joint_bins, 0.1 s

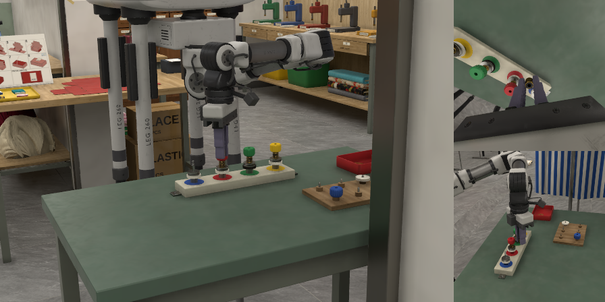R joints -36 106 82 114 73 91 -122, 643 -171 102, 1 0 -100, 68 -74 1, 15. Torso joints 575. Base. Camera 1895 -846 500, -84 46 -27, 49 87 -3

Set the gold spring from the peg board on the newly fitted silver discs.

135 128 127 131 128 128 117 22 128 128 128 128
